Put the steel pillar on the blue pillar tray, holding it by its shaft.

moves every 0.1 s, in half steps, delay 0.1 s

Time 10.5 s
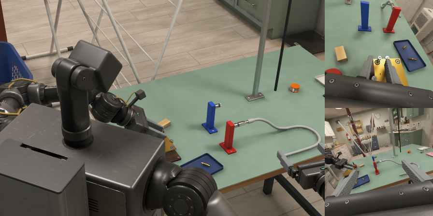C535 R594729529473506596596500527110e583764425 L505770597581557514518500402030e390743607

hold
hold
L500504504
L501506506
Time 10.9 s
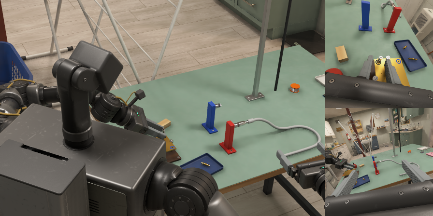C535 R593729530473507596596500527110e584764425 L505770598581557514518499402030e389743607

L499506507
L500506504
hold
hold
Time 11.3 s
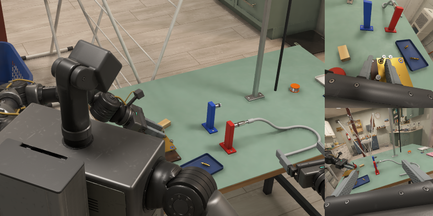C535 R593729530473507596596499527110e583764425 L504771599581556514518499402030e389743607

hold
L509498495
L511496492
L511496492
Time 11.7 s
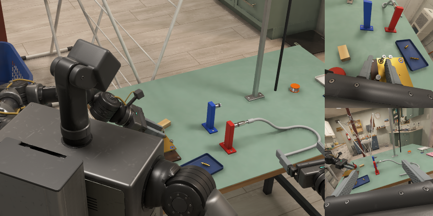C535 R593729530473507596596499527110e583764425 L504770598581556514518499402030e391743607

hold
L504502500
R504504500
hold
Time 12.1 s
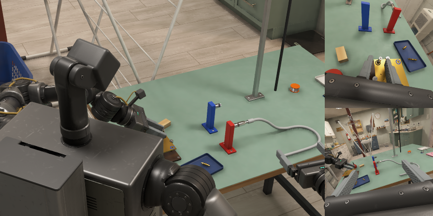C535 R593729530473507596596500527110e583764424 L505770598581557514518499402030e392742607

hold
L504504503
hold
hold
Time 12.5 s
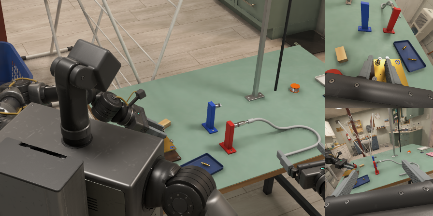C535 R594729529473506596596500527110e583764425 L505770597581557514518499402030e391743607

L502504504
hold
hold
hold
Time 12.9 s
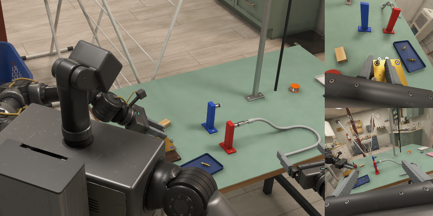C535 R594729529473507596596500527110e584764425 L506770597581557514518500402030e391743607

hold
hold
hold
hold
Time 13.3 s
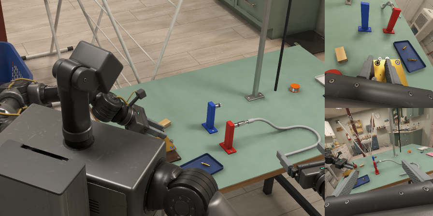C535 R593729530473507596596500527110e584764425 L505770598581556514518499402030e390743607

hold
hold
hold
hold
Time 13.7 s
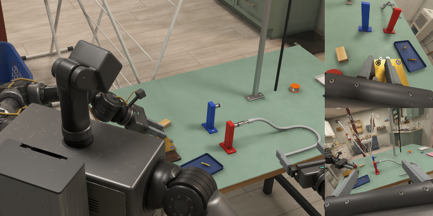C535 R593729530473507596596499527110e584764425 L505770598581556514518499402030e391743607

hold
hold
hold
hold
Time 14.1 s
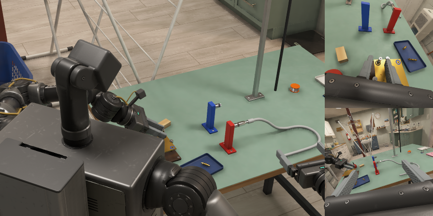C535 R593729530473507596596500527110e583764425 L505770598581557514518499402030e391743607

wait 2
L503504501
L503510501
L503514501500500500470
hold
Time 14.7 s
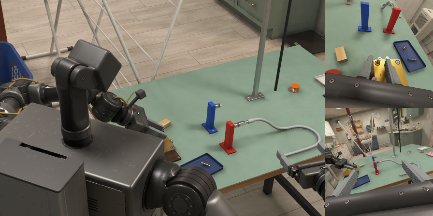C535 R593729529473507596596500527110e583764425 L505771597581557514518499402030e391744607

hold
hold
hold
hold
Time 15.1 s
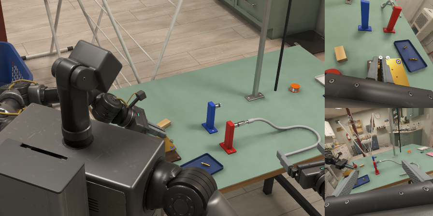C535 R593729529473507596596500527110e583764425 L505771597581556514518499402006e391744607

L501504502
L501502502
L501498502
L501492502
L500488500
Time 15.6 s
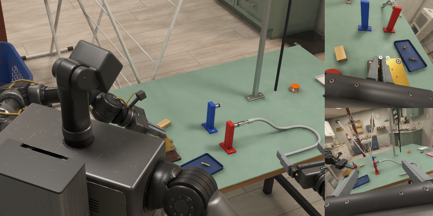C535 R594730530473507596596500527110e584764425 L505771597581557514518499402006e391743607

L500482500
L500488500
hold
L505502502
